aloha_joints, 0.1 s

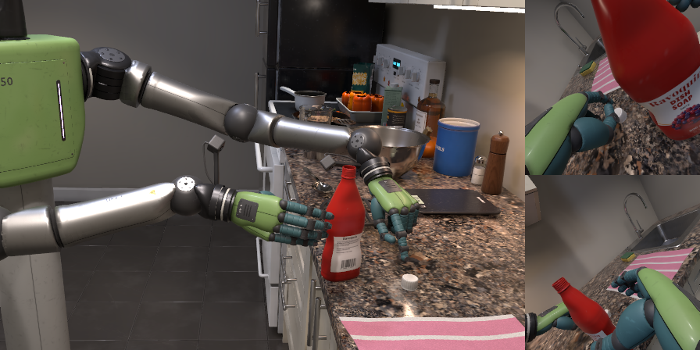R joints 54 -3 -64 71 -13 -34 132, 672 239 145, 34 90 -28, 94 -31 14, 88, tips 15 -5 124, 21 98 126, 4 98 125, -12 99 122, -28 99 105. L joints 64 40 -47 46 85 -51 -36, 756 401 50, 19 -8 -98, -89 41 -20, 0, tips 33 -78 94, 28 -110 121, 6 -40 64, -10 -37 59, -22 -38 55. Camera 1197 -466 510, -64 70 -32, 73 68 3
[1.110, 0.703, -0.826, 0.803, 1.478, -0.882, -0.632, 0.00, 0.033, -0.078, 0.094, 0.028, -0.110, 0.121, 0.006, -0.040, 0.064, -0.010, -0.037, 0.059, -0.022, -0.038, 0.055, 0.946, -0.055, -1.114, 1.231, -0.224, -0.588, 2.305, 0.92, 0.015, -0.005, 0.124, 0.021, 0.098, 0.126, 0.004, 0.098, 0.125, -0.012, 0.099, 0.122, -0.028, 0.099, 0.105]

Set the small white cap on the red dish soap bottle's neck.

[1.121, 0.665, -0.815, 0.719, 1.493, -0.876, -0.697, 0.00, 0.033, -0.079, 0.094, 0.028, -0.110, 0.121, 0.006, -0.040, 0.064, -0.010, -0.037, 0.059, -0.022, -0.038, 0.055, 0.946, -0.055, -1.114, 1.231, -0.223, -0.589, 2.303, 0.91, 0.015, -0.004, 0.124, 0.021, 0.098, 0.125, 0.004, 0.098, 0.125, -0.012, 0.099, 0.122, -0.028, 0.100, 0.105]
